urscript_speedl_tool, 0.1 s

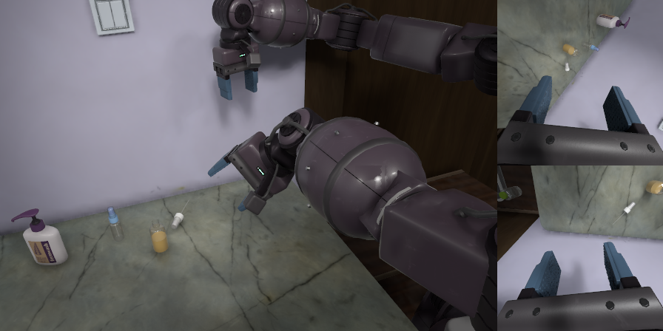R -39 302 857, 1 100 2, -83 2 -56, 60. L -47 369 552, -70 65 29, -60 -76 26, 71. Camera 664, -3 51 86, 100 5 0

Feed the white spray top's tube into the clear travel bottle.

speedl(in_tool([0.001, 0.136, 0.067, 0.05, 0.00, 0.60]), a=5) # right
rq_move(92) # right
speedl(in_tool([-0.048, 0.064, 0.107, -0.57, 0.17, 1.23]), a=5) # left
rq_move(65) # left
